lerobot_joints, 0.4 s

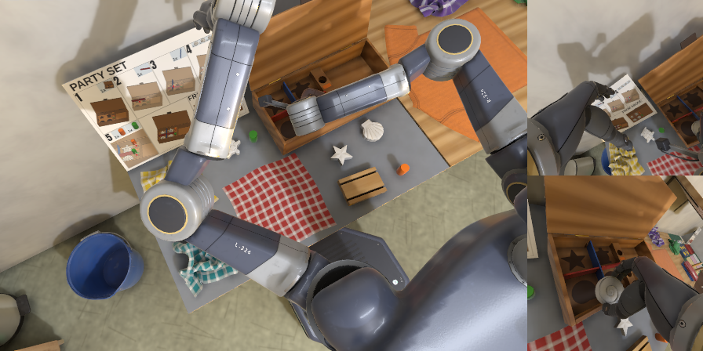R joints -2 92 -104 77 66 -99 127, 510 -2 127, 0 0 -100, 67 -74 0, 56, tips 15 11 124, 24 82 125, 6 82 125, -10 42 56, -22 42 51. L joints 29 104 -56 72 67 -99 39, 590 152 418, 0 0 -100, -100 0 0, 96, tips 15 12 123, 21 -106 124, 4 -106 125, -13 -107 122, -28 -104 102. Torso joints 550. Base. Camera 162 301 946, 29 -14 -95, -47 -88 -1
{"right_j1.pos": -2.4, "right_j2.pos": 92.2, "right_j3.pos": -104.4, "right_j4.pos": 76.9, "right_j5.pos": 65.9, "right_j6.pos": -99.3, "right_j7.pos": 127.2, "right_grip.pos": 59, "right_thumb_x.pos": 15.1, "right_thumb_y.pos": 10.7, "right_thumb_z.pos": 124.4, "right_index_x.pos": 24.0, "right_index_y.pos": 81.8, "right_index_z.pos": 125.4, "right_middle_x.pos": 6.4, "right_middle_y.pos": 82.0, "right_middle_z.pos": 125.2, "right_ring_x.pos": -10.0, "right_ring_y.pos": 42.2, "right_ring_z.pos": 56.0, "right_little_x.pos": -22.1, "right_little_y.pos": 41.7, "right_little_z.pos": 50.7, "left_j1.pos": 28.6, "left_j2.pos": 104.0, "left_j3.pos": -56.3, "left_j4.pos": 72.5, "left_j5.pos": 67.1, "left_j6.pos": -98.8, "left_j7.pos": 38.7, "left_grip.pos": 100, "left_thumb_x.pos": 15.1, "left_thumb_y.pos": 12.0, "left_thumb_z.pos": 123.1, "left_index_x.pos": 21.1, "left_index_y.pos": -105.6, "left_index_z.pos": 124.2, "left_middle_x.pos": 4.0, "left_middle_y.pos": -106.2, "left_middle_z.pos": 125.3, "left_ring_x.pos": -12.5, "left_ring_y.pos": -106.9, "left_ring_z.pos": 121.5, "left_little_x.pos": -28.1, "left_little_y.pos": -104.4, "left_little_z.pos": 102.2, "t1.pos": 550.1, "forward.pos": 0.0, "left.pos": 0.0, "turn_left.pos": 0.0}

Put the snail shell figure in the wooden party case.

{"right_j1.pos": -7.5, "right_j2.pos": 88.7, "right_j3.pos": -105.2, "right_j4.pos": 67.7, "right_j5.pos": 63.4, "right_j6.pos": -96.1, "right_j7.pos": 124.5, "right_grip.pos": 43, "right_thumb_x.pos": 16.0, "right_thumb_y.pos": 26.6, "right_thumb_z.pos": 122.6, "right_index_x.pos": 23.6, "right_index_y.pos": 74.6, "right_index_z.pos": 125.3, "right_middle_x.pos": 6.2, "right_middle_y.pos": 73.6, "right_middle_z.pos": 124.3, "right_ring_x.pos": -10.4, "right_ring_y.pos": 41.7, "right_ring_z.pos": 56.6, "right_little_x.pos": -21.5, "right_little_y.pos": 41.9, "right_little_z.pos": 51.4, "left_j1.pos": 28.6, "left_j2.pos": 104.0, "left_j3.pos": -56.2, "left_j4.pos": 72.5, "left_j5.pos": 67.1, "left_j6.pos": -98.8, "left_j7.pos": 38.7, "left_grip.pos": 100, "left_thumb_x.pos": 15.1, "left_thumb_y.pos": 12.0, "left_thumb_z.pos": 123.1, "left_index_x.pos": 21.1, "left_index_y.pos": -105.6, "left_index_z.pos": 124.2, "left_middle_x.pos": 4.0, "left_middle_y.pos": -106.2, "left_middle_z.pos": 125.3, "left_ring_x.pos": -12.5, "left_ring_y.pos": -106.9, "left_ring_z.pos": 121.5, "left_little_x.pos": -28.1, "left_little_y.pos": -104.4, "left_little_z.pos": 102.2, "t1.pos": 550.1, "forward.pos": 0.0, "left.pos": 0.0, "turn_left.pos": 0.0}
